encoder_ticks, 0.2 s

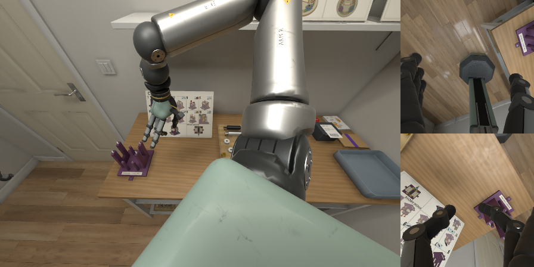R joints -30 131 39 127 -69 28 67, 424 -294 312, 0 -1 -100, 2 100 -1, 34, tips 0 -27 145, 23 102 130, 0 25 147, -23 102 130. L joints 132 21 -129 83 -75 41 -126, 594 192 373, 0 0 -100, 0 -100 0, 126, tips 0 76 145, 23 -74 147, 0 -74 147, -23 -74 147. Torso joints 817. Base. Head -54 48. Camera 102 -64 702, 39 -54 -75, -81 -59 0
1711,3535,2492,3495,1262,2362,2813,34,0,-27,145,23,102,130,0,25,147,-23,102,130,3552,2286,582,2989,1196,2515,610,126,0,76,145,23,-74,147,0,-74,147,-23,-74,147,817,0,0,2048,1437,2595

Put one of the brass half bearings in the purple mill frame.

1740,3540,2447,3493,1268,2358,2815,34,0,-28,145,23,103,129,0,25,147,-23,103,129,3552,2286,582,2989,1196,2515,610,126,0,76,145,23,-74,147,0,-74,147,-23,-74,147,817,0,0,2048,1437,2595
